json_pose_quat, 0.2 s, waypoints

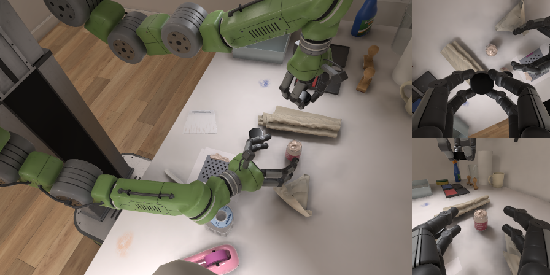R 648 103 86, 49 84 -22, 86 -50 1, 78, tips 18 -47 147, 18 47 147, -18 47 146, -18 -47 147. L 667 217 190, -1 0 -100, -59 -81 0, 20, tips 20 18 145, 18 -18 145, -18 -15 145, -18 17 145. Camera 703 -299 736, -32 49 -81, 91 39 -12
{"right": {"position": [0.648, 0.103, 0.086], "rotation": [0.309, -0.677, -0.391, -0.542], "gripper": 0.078, "thumb": [0.018, -0.047, 0.147], "index": [0.018, 0.047, 0.147], "middle": [-0.018, 0.047, 0.146], "ring": [-0.018, -0.047, 0.147]}, "left": {"position": [0.667, 0.217, 0.190], "rotation": [0.001, 0.950, -0.312, -0.003], "gripper": 0.020, "thumb": [0.020, 0.018, 0.145], "index": [0.018, -0.018, 0.145], "middle": [-0.018, -0.015, 0.145], "ring": [-0.018, 0.017, 0.145]}}

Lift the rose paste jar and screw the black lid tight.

{"right": {"position": [0.654, 0.115, 0.071], "rotation": [0.310, -0.677, -0.391, -0.541]}, "left": {"position": [0.667, 0.218, 0.190], "gripper": 0.006, "thumb": [0.017, -0.008, 0.131], "index": [0.020, 0.021, 0.121], "middle": [-0.016, 0.020, 0.124], "ring": [-0.016, -0.021, 0.122]}}
